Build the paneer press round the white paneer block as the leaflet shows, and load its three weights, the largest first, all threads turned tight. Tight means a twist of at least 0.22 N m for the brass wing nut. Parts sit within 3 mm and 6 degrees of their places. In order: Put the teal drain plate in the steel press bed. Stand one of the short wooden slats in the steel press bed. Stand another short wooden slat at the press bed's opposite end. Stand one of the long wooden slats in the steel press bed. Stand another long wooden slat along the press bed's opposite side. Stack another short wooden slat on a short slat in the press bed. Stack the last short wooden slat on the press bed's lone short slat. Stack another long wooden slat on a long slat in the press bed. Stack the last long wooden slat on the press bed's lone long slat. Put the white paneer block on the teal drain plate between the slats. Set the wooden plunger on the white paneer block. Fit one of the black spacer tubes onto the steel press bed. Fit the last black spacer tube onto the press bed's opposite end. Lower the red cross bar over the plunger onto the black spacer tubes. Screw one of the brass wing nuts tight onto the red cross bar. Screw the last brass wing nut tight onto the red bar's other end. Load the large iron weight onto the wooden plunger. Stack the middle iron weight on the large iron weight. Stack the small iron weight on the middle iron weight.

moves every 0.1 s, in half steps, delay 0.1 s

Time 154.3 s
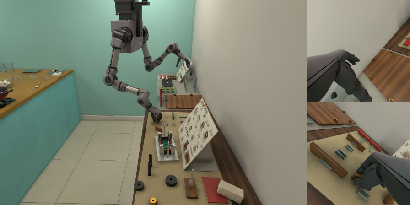C525 R504694582500600500600500507005t515534625i521552626m505557624r488543556l472540551e413618613 L573616716500600500405500531096t515512623i526395624m505394625r484394622l460398603e490621733

hold
Rt501507498i500495498m500499499
Rt499500500i500500501m500500501l500499500
R500500500t500499500
R499496501t500499500i500501500m500501500
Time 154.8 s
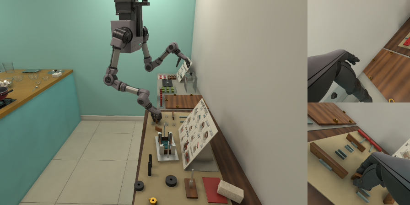C525 R504694582500600500600500507007t514534625i521554626m505558625r488543556l472540551e413618613 L573616716500600500405500531096t515512623i526395624m505394625r484394622l460398603e490621733

R499484501t500499500
R500470500t500499500i500501500m500502500
R501454499t500495500i500504500m500505500
R501444499497498500500t500494499i501513500m500509500r500498505l500499504
R499452501487490498500t501493499i501513499m500511500r500497506
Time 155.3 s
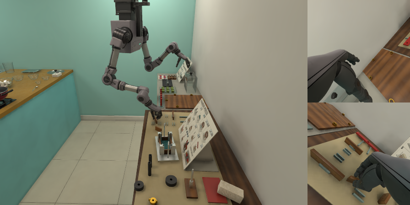C525 R504687582500600500600500507014t514530625i521557626m505561625r488543556l472539551e410617612 L573616716500600500405500531096t515512623i526395624m505394625r484394622l460398603e490621733

R497466503475482496500t501492499i501513499m500512501r500498507l500499505
R497484503465476495500t500493500i501509500m500509501r500499505l500499505
R499496501461476493500t500496500m500505500r500500504
R497502500466480493500i500502500m500501500
R497502500478486494500m500498500l500500501
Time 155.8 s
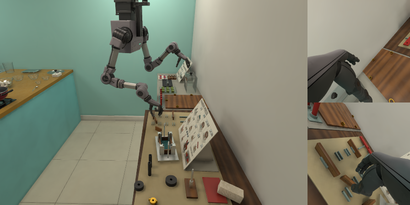C525 R503680581508596472597500526039t515521624i523573626m505575625r489540565l473538559e406617619 L573616716500600500405500531096t515512623i526395624m505394625r484394622l460398603e490621733

R499502499489492497500
R500500500
hold
hold
R500512503500506500500t500502500i500498500m500498500
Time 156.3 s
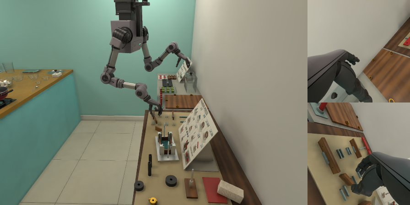C525 R503681581510594468595500530038t515520624i523573626m505573625r489540566l473538559e405616621 L573616716500600500405500531096t515512623i526395624m505394625r484394622l460398603e490621733

R500526506500510500500t500505500i499494500m500495500
R500536506500508500500t500505500m500495500
R500538503t500502500i500499500m500499500
R499536501500502500500t500506499i500497499m500497499r500500499l500500499
R499530501t500499500i500499500m500499500r500500501l500500501
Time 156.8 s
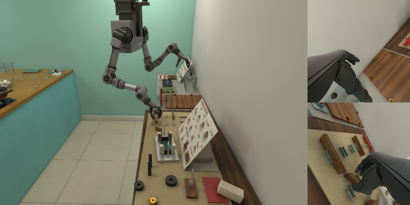C525 R503689582508594467597500525028t515526624i522568625m505569625r489540566l473538559e408618625 L573616716500600500405500531096t515512623i526395624m505394625r484394622l460398603e490621733

R500516500t500503499i500497499m500498499r500501500l500500499
R500506500t500499500i500501500m500500501r500500501l500500501
R500500500i500501500
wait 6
Rt500502500i500497500m500495499
Rt500504500i500496500m500494499
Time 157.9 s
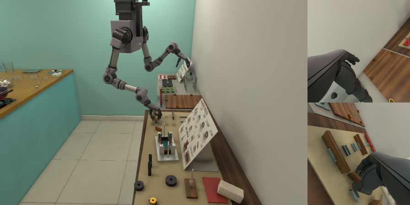C525 R503691582508594467597500524026t515527624i522567625m505567626r489540566l473538560e409618625 L573616716500600500405500531096t515512623i526395624m505394625r484394622l460398603e490621733

Ri500496500m500494499
Rt500503500i500496500m500495500
Rt500503500i500496500m500496500
Ri500496500m500496500
Rt500503500i500496500m500496500
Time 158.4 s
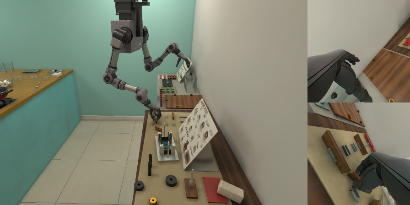C525 R503691582508594467597500524012t515532624i522560625m505558625r489540566l473538560e409618625 L573616716500600500405500531096t515512623i526395624m505394625r484394622l460398603e490621733

Rt500503500i500496500m500496500
Rt500503500i500495500m500496500
Rt500499500i500495500m500501500
Ri500495500m500501500
R500500500t500506499i500498499m500497499r500500499l500500499
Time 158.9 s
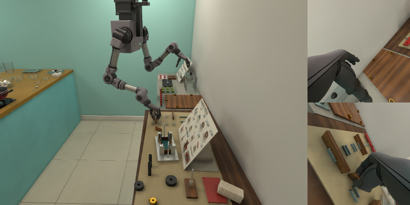C525 R503691582509594467597500524008t515532624i521555626m505556625r489540566l473538560e409618625 L573616716500600500405500531096t515512623i526395624m505394625r484394622l460398603e490621733

Rt501516495i500496497m500492497r500500497l500500497
Rt502523492i499492496m500489495
R500490500t503522492i499490496r500500497l500500497
R500474500t502521492i499489496m500489495r500500497l500500498
R500464500r500500497l500500498
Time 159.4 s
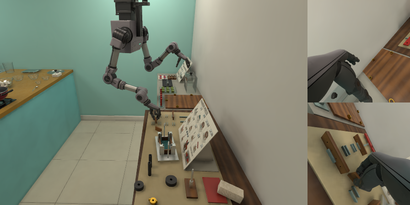C525 R503690582509594467597500524003t515536624i521555625m505554625r489540563l473538556e409618625 L573616716500600500405500531096t515512623i526395624m505394625r484394622l460398603e490621733

R500464500r500500497l500500498
R500472500r500501497l500500498
R500486500
Rr500501498l500501498
hold
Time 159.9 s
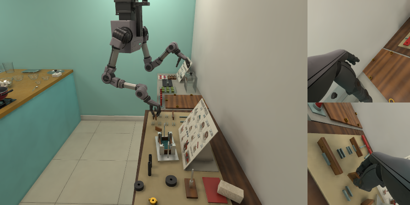C525 R503683582508594467597500524003t515536624i521555625m505554625r488541558l473538553e406617624 L573616716500600500405500531096t515512623i526395624m505394625r484394622l460398603e490621733

Rm500489494r500501498l500501498
R500494497500506500500
R500484494500516500500
R500470489500532500500r500501499l500501499
R499456482499546499500
R499446479499556499500
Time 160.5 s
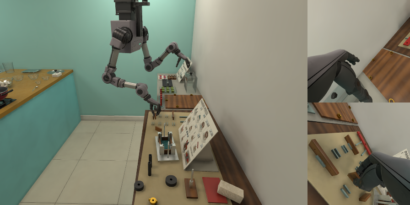C525 R503677579502594466600499504003t515536624i521555625m505554625r488543556l472540551e407618628 L573616716500600500405500531096t515512623i526395624m505394625r484394622l460398603e490621733

R499442476497562500500
R501438475499564501500
R501438475499564501500
R500438473497564500500
R500440473497566500500
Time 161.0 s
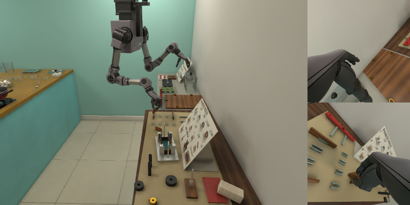C525 R502663574485594469589499455003t515536624i521555625m505554625r488543555l472540551e414620634 L573616716500600500405500531096t515512623i526395624m505394625r484394622l460398603e490621733

R500440473499564501500
R498442474499560501500
R498450477499550501500
R499464484499538501500
R500480492500522503500
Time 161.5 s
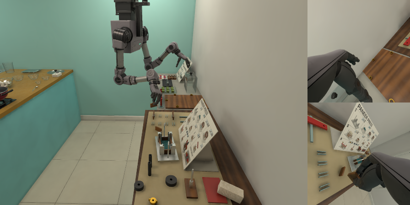C525 R501649568472594479556498417003t515536624i521555625m505554625r488543555l472540551e429622634 L573616716500600500405500531096t515512623i526395624m505394625r484394622l460398603e490621733

R500492497500510503500
hold
hold
B500499500
B500493504
B501482510
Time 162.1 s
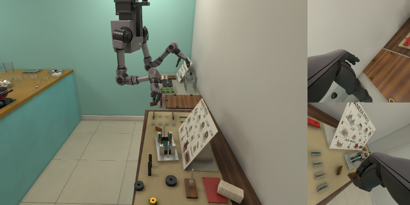C525 R501647567470593481550499413003t515536624i521555625m505554625r488543555l472540551e433623632 L573616716500600500405500531096t515512623i526395624m505394625r484394622l460398603e490621733

B501469517
B502457523
B503447529
R499498496 B503440533
B503435535
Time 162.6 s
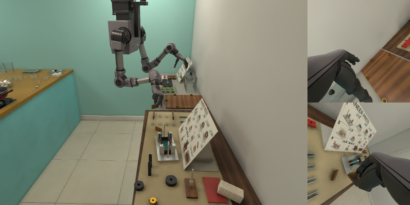C525 R504648555471593479555499417003t515536624i521555625m505554625r488543555l472540551e432623615 L566616708500600500403500525096t515512623i526395624m505394625r484394622l460398603e482621720

B504432537
B504435536
R503500503501500499500 B504439534
B503446530
B502454526
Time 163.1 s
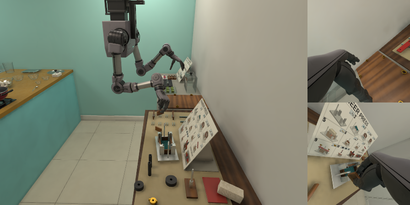C525 R514647528474593475567499425003t515536624i521555625m505554625r488543555l472540551e434623575 L553616689500600500401500511096t515512623i526395624m505394625r484394622l460398603e468621686

B501465520
B501477513
B501490506
hold
hold
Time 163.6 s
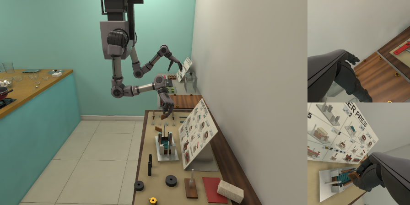C525 R518647519476594474570499429003t515536624i521555625m505554625r488543555l472540551e436623565 L549616681500600500400500505096t515512623i526395624m505394625r484394622l460398603e465621677

hold
hold
hold
R502508496500510500500
R502520490500520500500
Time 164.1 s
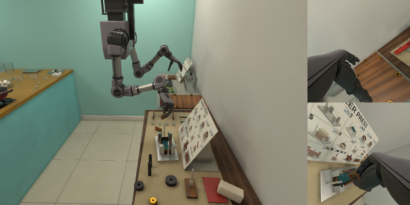C525 R518647519476594474570499429003t515536624i521555625m505554625r488543555l472540551e437623565 L549616682500600500400500505096t515512623i526395624m505394625r484394622l460398603e465621677

R503532486500534500500
R503542483499544501500
R506550478499554501500
R505552476500556500500
R505554479500550500500
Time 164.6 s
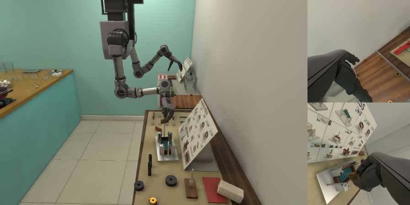C525 R519656516468593483544499410003t515536624i521555625m505554625r488543555l472540551e444623562 L549616682500600500400500505096t515512623i526395624m505394625r484394622l460398603e465621677

R503552483499542501500
R502546490499526501500
R502534496
R500520500
hold
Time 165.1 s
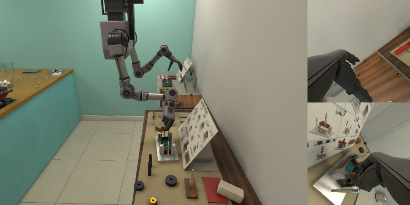C525 R519669512464593493515498401003t515536624i521555625m505554625r488543555l472540551e453622558 L549616682500600500400500505096t515512623i526395624m505394625r484394622l460398603e465621677

hold
Rt501519492m500488493l500501500
hold
hold
R499500501
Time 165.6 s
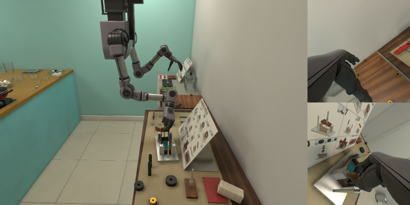C525 R520670512464593493515498401003t515536624i521555625m505553625r488543555l472541551e453622558 L549616682500600500400500505096t515512623i526395624m505394625r484394622l460398603e465621677

hold
hold
R501500501
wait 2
R501500499500500503500
R500502497500500506500
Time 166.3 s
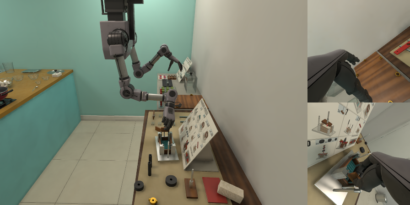C525 R519670513464593493515498401003t515536624i521555625m505553625r488543555l472541551e453622558 L549616682500600500400500505096t515512623i526395624m505394625r484394622l460398603e465621677

R502502496498500507500
R500502497498500507500
R501504499
R501506499500500503500
R500506497
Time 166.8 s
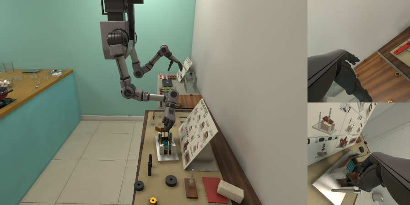C525 R520670512460591492515498401003t515536624i521555625m505553625r488543555l472541551e455621558 L549616682500600500400500505096t515512623i526395624m505394625r484394622l460398603e465621677

R500506497
R501504499500498500500
R501502501500496500500
R501502501500496500500
R501502501
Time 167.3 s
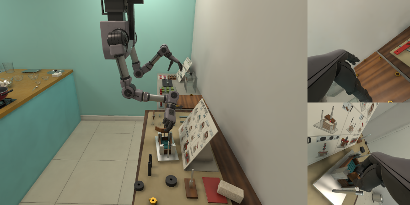C525 R520671512459591492516498401003t515536624i521555625m505553625r488543555l472541551e456621558 L549616682500600500400500505096t515512623i526395624m505394625r484394622l460398603e465621677

hold
R503502500499502499500
R500502500499504499500
R500502500500506500500
R501502501500506500500
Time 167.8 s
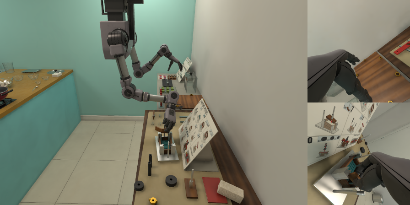C525 R520672512460591491516498401003t515536624i521555625m505553625r488543555l472541551e456621558 L549616682500600500400500505096t515512623i526395624m505394625r484394622l460398603e465621677

R500502500500504500500
R499502501500502497500
R500502500
R499504501502498496500
R497504500502496496500
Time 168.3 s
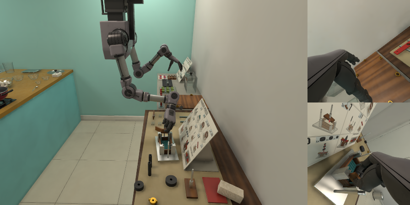C525 R520673512460591493513497401003t515536624i521555625m505553625r488543555l472541551e456621558 L549616682500600500400500505096t515512623i526395624m505394625r484394622l460398603e465621677

R497502500500496497500
R500502500
hold
hold
R500504500502500496500
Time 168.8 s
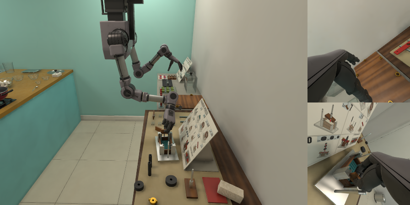C525 R520673512462592492515498401003t515536624i521555625m505553625r488543555l472541551e455621558 L549616682500600500400500505096t515512623i526395624m505394625r484394622l460398603e465621677

R497508500502500493500
R497518500500500494500
R497526500
R500526500499500499500
R500520500
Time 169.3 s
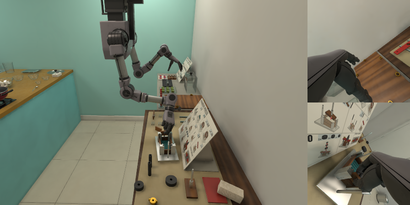C525 R519677512465593492515497401003t515536624i521555625m505553625r488543555l472541551e453622558 L549616682500600500400500505096t515512623i526395624m505394625r484394622l460398603e465621677

R500512500
hold
hold
Rt502515495i499492497m500492496
R500498500t501505499i500497499m500497499
Rt500499500i500501500m500501500
